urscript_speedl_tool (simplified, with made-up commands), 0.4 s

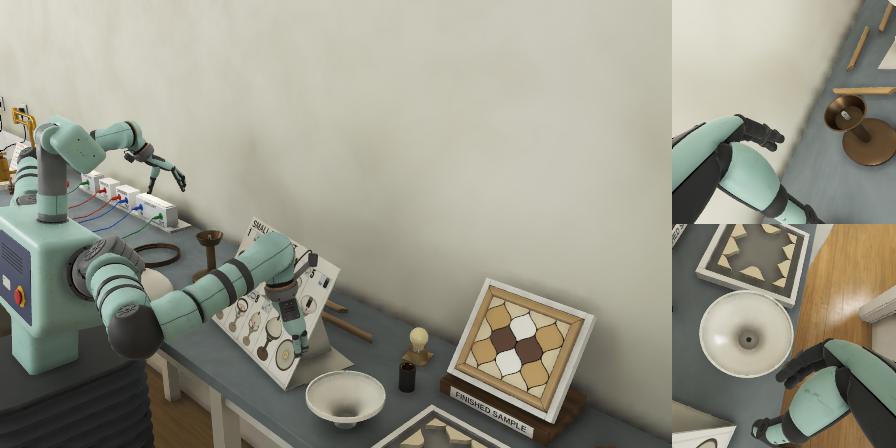R -78 664 1121, -2 83 55, 30 53 -79, 44, tips 13 10 105, 17 65 105, 4 67 105. L -519 572 1840, 0 100 0, -95 0 -32, 81, tips 13 11 103, 18 -89 104, 3 -90 105. Base. Camera 845, 0 35 94, 100 0 0

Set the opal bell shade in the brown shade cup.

right: speedl(in_tool([0.007, 0.238, -0.023, 0.57, 0.40, 0.68]), a=5)
right: rq_move(165)
right: set_thumb([0.003, 0.023, -0.003])
right: set_index([0.000, -0.020, -0.003])
right: set_middle([0.000, -0.012, -0.003])
left: speedl(in_tool([0.002, 0.000, -0.001, 0.00, 0.00, 0.00]), a=5)
left: rq_move(0)
left: set_thumb([0.000, 0.000, 0.000])
left: set_index([0.000, 0.000, 0.000])
left: set_middle([0.000, 0.000, 0.000])
set_base([0.000, 0.000, 0.000])
